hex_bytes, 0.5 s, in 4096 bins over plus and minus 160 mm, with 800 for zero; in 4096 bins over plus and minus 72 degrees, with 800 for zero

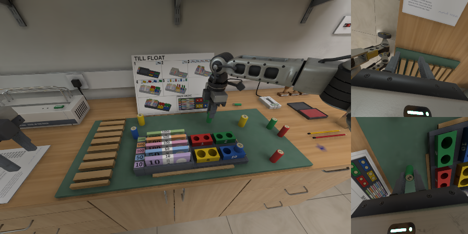R 153 344 431, 0 100 0, 12 0 -99, 22. L -399 290 183, 0 100 0, -12 0 99, 48. Base. Camera 435, 0 65 76, 100 0 0

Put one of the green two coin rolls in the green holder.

857C4A656800800800FCC8008008008008008008F9800800800
